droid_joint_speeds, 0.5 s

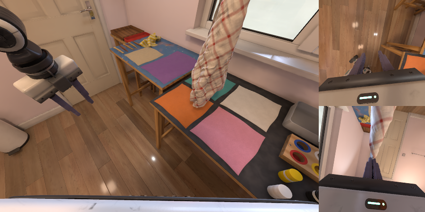R joints 121 50 -73 76 107 -59 -7, 615 -212 1422, 77 59 -26, -62 78 -8, 2. L joints 106 66 -94 121 94 -91 -65, 410 285 977, 13 0 -99, 86 -50 11, 50. Torso joints 339. Base. Camera 146 1 1303, 63 1 -77, 1 -100 0

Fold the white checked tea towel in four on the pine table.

[0.00, 0.00, 0.01, -0.01, 0.01, 0.00, -0.02, 1.00, 0.00, 0.00, 0.00, 0.00, 0.00, 0.00, 0.00, 0.61, 0.000, 0.000, 0.000, 0.000]
